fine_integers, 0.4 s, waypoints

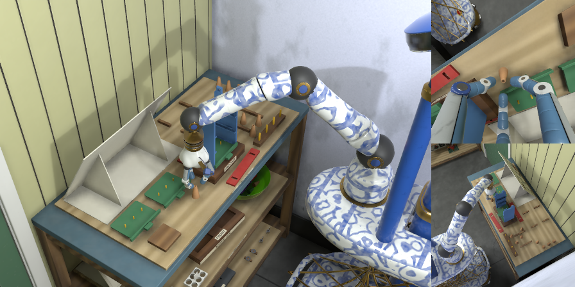R 527 299 88, -1 0 -100, 86 50 -1, 30, tips 0 -23 146, 20 11 147, -20 12 147. Base. Camera -161 1246 1290, 40 -63 -67, -84 -54 0
52711,29877,8799,-15623,-27150,19,2990,0,-2294,14648,1992,1131,14684,-1990,1154,14667,0,0,0

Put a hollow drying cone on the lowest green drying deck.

52554,29980,5091,-15737,-27113,-12,3020,0,-2288,14676,1968,1144,14687,-1998,1199,14670,2,0,0
